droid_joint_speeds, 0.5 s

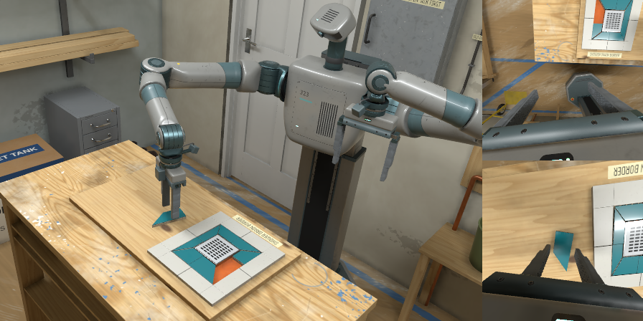R joints 97 40 -106 97 -86 78 -98, 633 -239 57, 0 0 -100, 44 90 0, 62. L joints 120 55 -86 121 -60 104 -109, 444 273 328, 0 0 -100, 0 -100 0, 128. Torso joints 697. Camera 1594 582 974, -74 -44 -50, -55 83 8

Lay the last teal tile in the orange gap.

[-0.01, 0.00, 0.00, 0.00, -0.01, -0.01, 0.00, 0.51, 0.00, 0.00, 0.00, 0.00, 0.00, 0.00, 0.00, 0.00, 0.000]
